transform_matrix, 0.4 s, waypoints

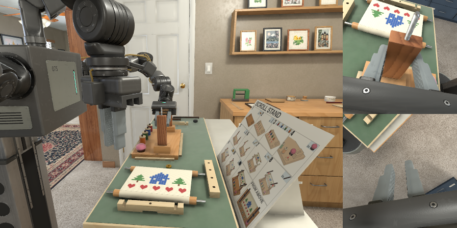R 400 -399 264, -1 0 -100, 79 -61 0, 18. L 493 32 166, -13 -86 -50, -99 15 1, 39. Base. Camera 490 -741 399, 5 97 -24, 100 -6 -1
right matrix: 0.613 0.790 -0.009 0.400 0.790 -0.613 -0.004 -0.399 -0.008 -0.005 -1.000 0.264; gripper: 0.018
left matrix: -0.068 -0.989 -0.129 0.493 -0.495 0.146 -0.856 0.032 0.866 0.006 -0.500 0.166; gripper: 0.039
base: 0.000 0.000 0.000

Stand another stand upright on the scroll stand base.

left matrix: -0.067 -0.989 -0.129 0.493 -0.495 0.146 -0.857 0.031 0.866 0.006 -0.500 0.160; gripper: 0.029
